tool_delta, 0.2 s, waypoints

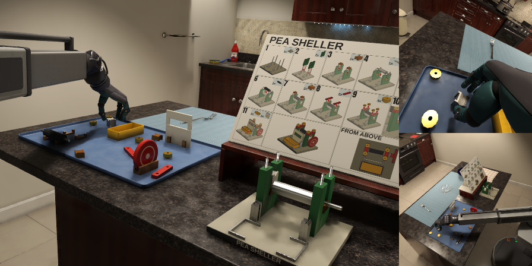R -288 339 1260, -14 98 16, 78 1 62, 38, tips 15 21 122, 21 74 123, 3 75 123, -13 75 120, -27 75 107. Base. Camera 381, 2 29 96, 100 -7 0

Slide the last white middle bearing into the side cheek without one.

R497499512499501501501t500501500r500500500l500500500
